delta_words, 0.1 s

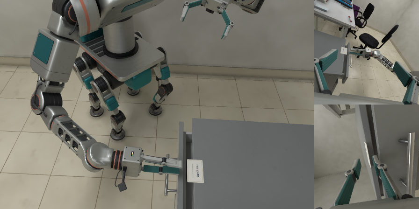R 61 794 446, 99 15 -6, -15 99 -1, 34. L 158 485 806, -38 29 -88, -91 -28 30, 144. Camera 919, 0 73 68, 100 0 0

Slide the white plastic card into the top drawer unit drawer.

R right 25 down 4 near 2 tipaway 1 cw 1 L right 0 tipaway 0
